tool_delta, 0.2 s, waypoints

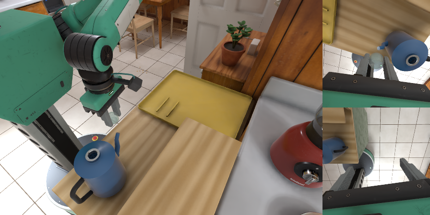R -321 254 -30, 0 100 0, -40 0 -92, 110. L -150 386 316, 0 100 0, -40 0 -92, 33. Base. Camera 1459, -1 74 67, 100 2 0

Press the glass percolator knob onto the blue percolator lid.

R500500500 L499552503499500500490 B500500500
